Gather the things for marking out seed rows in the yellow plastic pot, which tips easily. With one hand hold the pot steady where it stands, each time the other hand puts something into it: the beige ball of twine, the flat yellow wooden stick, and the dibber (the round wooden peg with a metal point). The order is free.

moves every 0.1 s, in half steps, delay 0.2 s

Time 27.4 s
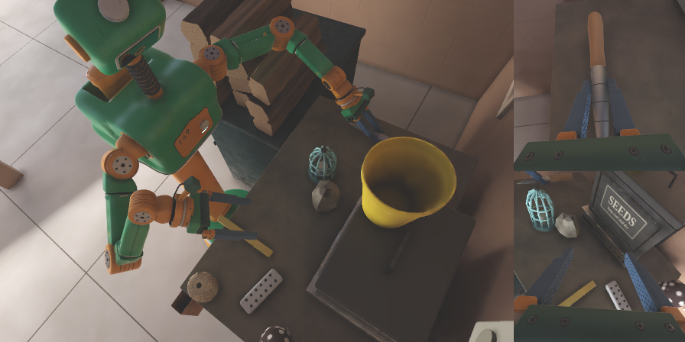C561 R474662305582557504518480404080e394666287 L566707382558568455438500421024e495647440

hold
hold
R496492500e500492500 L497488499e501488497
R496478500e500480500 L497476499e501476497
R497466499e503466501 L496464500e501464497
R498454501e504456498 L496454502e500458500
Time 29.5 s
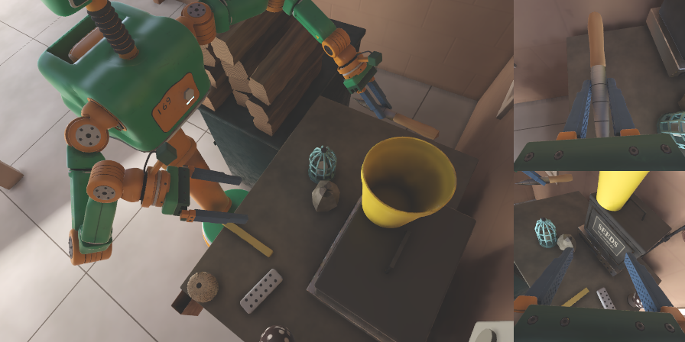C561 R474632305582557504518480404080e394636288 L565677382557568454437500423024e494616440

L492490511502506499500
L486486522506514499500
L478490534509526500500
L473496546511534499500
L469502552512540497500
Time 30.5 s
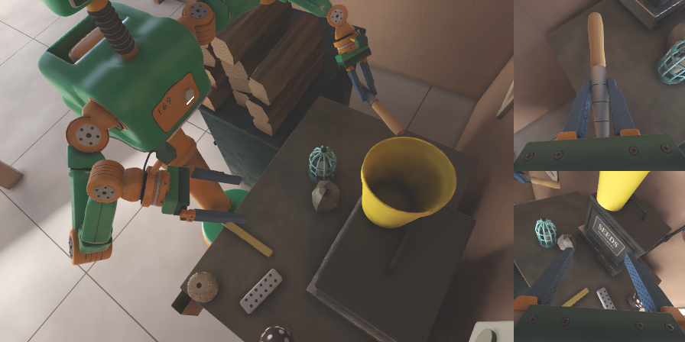C561 R474631305582557504518480404080e394636288 L555677398534575443409510459024e489615448

L450522539508548494500
L447526533508548494500
L443530524506550495500
L437534516505550497500
L429538504502548499500
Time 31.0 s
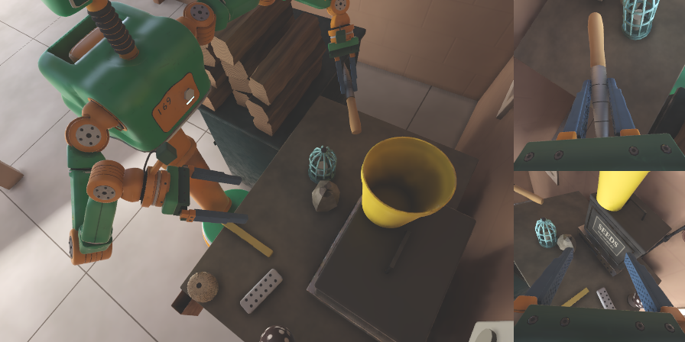C561 R474631305582557504518480404080e394636288 L543683409511579440401517504024e488616448

L424542489500546500500
L421544468497540504500
L420544451495532509500
L426542440494522511500
L432540430495514513500
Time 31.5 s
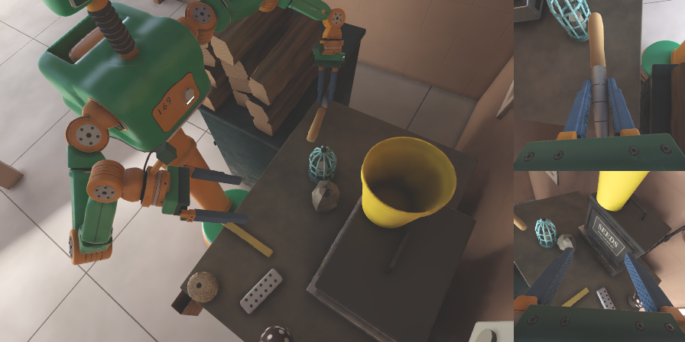C561 R474631305582557504518480404080e394636287 L524694408485579441413517546024e489620446

L439538422496508515500
L447534419497502517500e518528463
L453532423497498517500
L460530433498498514500
L465528444499498512500
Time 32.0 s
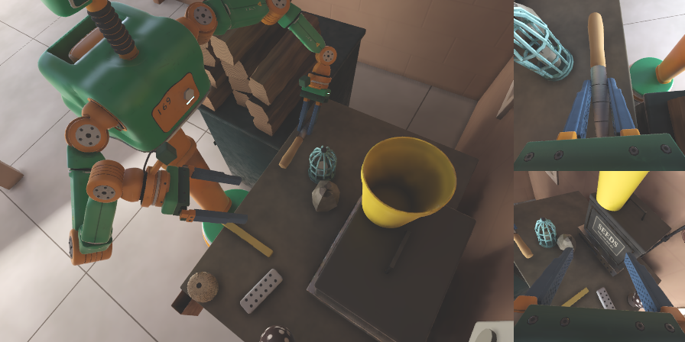C561 R474631305582557504518480404080e394636287 L507706388467574441418509556024e492627440

R496500502 L473526455498498510500
L481524469499498507500
L487520482500498504520
L492510493
L496504500500500500500
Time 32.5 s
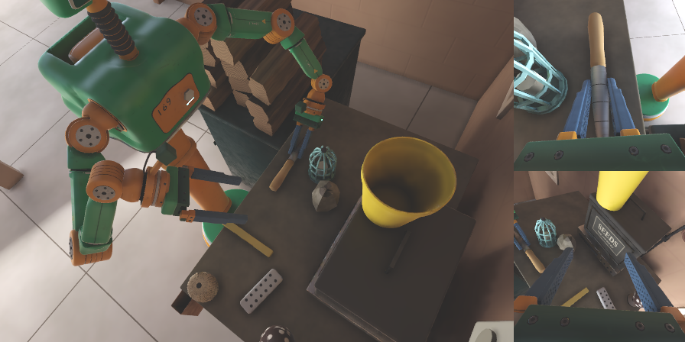C561 R474632304582557504518480404080e394636287 L499714374461569439416501555024e494635430

hold
hold
hold
hold
hold
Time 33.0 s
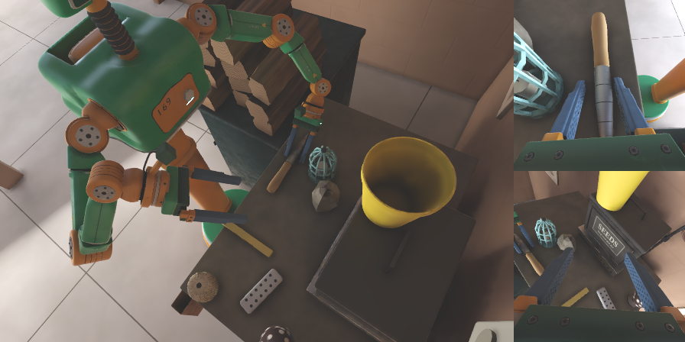C561 R474632304582557504518480404080e394636287 L499715373460568439416500555044e493636429

L501498502
hold
hold
hold
L491498504500500500516
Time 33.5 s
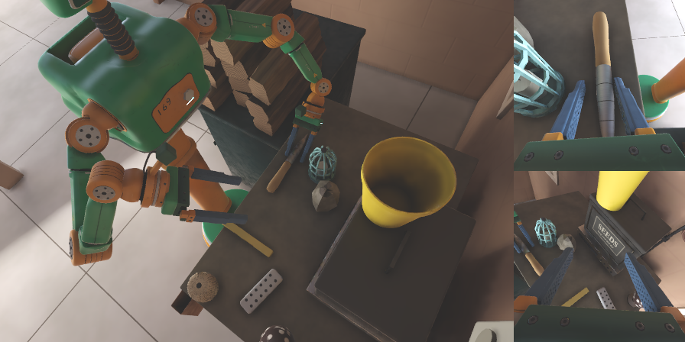C561 R474632304582557504518480404080e394636287 L499715373460569439416500555044e493636429

L485496509
L488496508
hold
hold
hold
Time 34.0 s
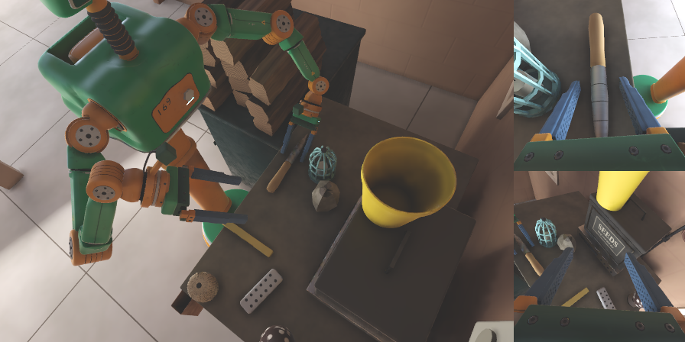C561 R474632305582557504518480404080e394636287 L497715374461569439416500554060e493635431

hold
hold
hold
L496500502
L496498502
R493508494501500502500 L500488504
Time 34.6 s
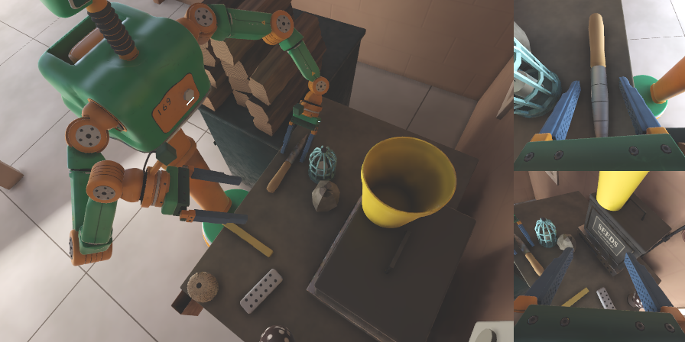C561 R474632304582557504518480404080e394636287 L497715374460568439416500555060e493635431

R488518488 L504476509
R483526483504502503500 L508458518
R479534479504504505500 L511440524
R473542475504506505500 L515422522499496503500
R469548472504508505500 L519404518500488504500
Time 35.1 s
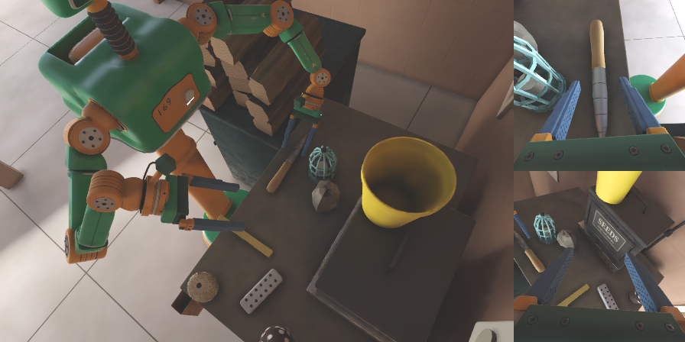C561 R472636301581558505518483403080e390638289 L499708377461569439416500554060e493631435

R464554470504510505500 L523394507498480505500
R461556469504512505500 L524392495497474508476
R460556470504516505500 L525392484497470508500
R458558471507518506500 L529392478497468508500
R454556473506520504500 L533394471495468509500
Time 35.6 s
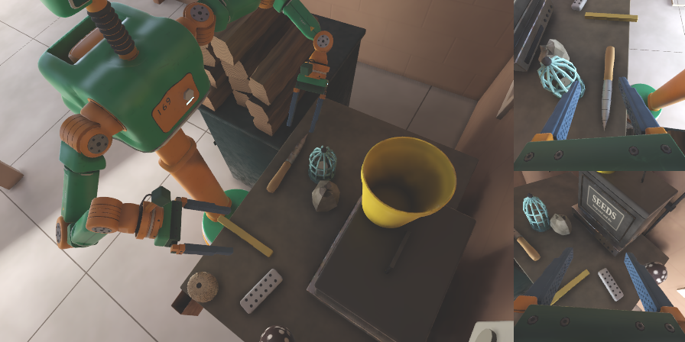C561 R463650293580561501510488401080e377645298 L506681379470567433408497538047e489617447

R452554474504522505500 L535398466495466509500
R451554476504524505500 L538402463494466507500
R451552481505526502500 L540402459494466505500
R449550482505528502500 L542406454494464505500
R448550482504528503500 L544410448494464505500
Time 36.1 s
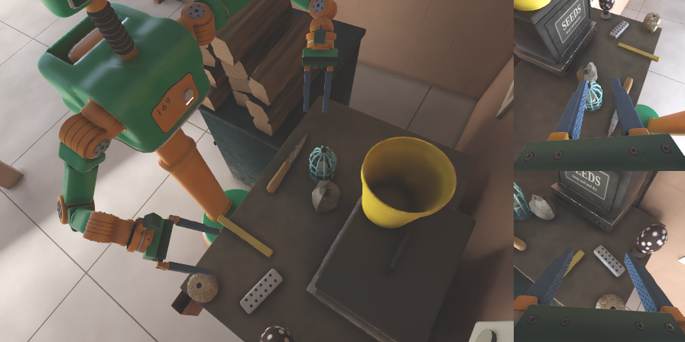C561 R451666287577562489491494401080e366652315 L517653370490564424401492507036e485612451

R449548484504528503500 L547412445493464503500
R449544486505530502500 L552416441492462502500
R448542489504530500500 L554422435494462501500e534470449
R449540491503530501500 L555426433494462501500
R455534493503526501500 L557430429495462498500
